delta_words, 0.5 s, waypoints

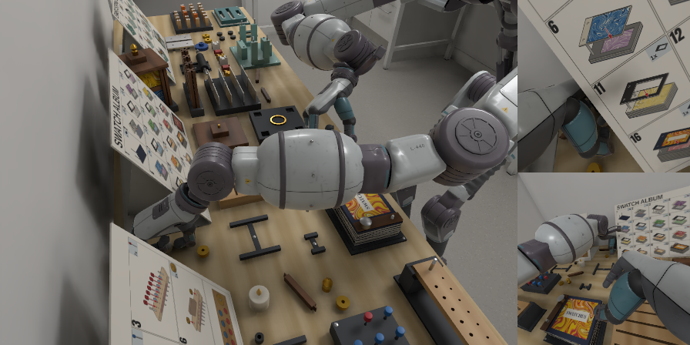R 170 525 650, 20 71 -67, -96 0 -28, 27, tips 21 25 153, 22 90 154, 8 54 93. L -203 651 465, -1 100 0, 96 1 27, 21, tips 24 -29 133, 25 -86 135, 9 -54 93. Base. Camera 650, 0 67 74, 100 1 0

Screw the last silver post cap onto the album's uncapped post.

R left 1 tipaway 0t500501500i500500500m500500500 L right 1 down 3 near 1 tipaway 0 close 10t500494500i501508501m500500500 B500500500
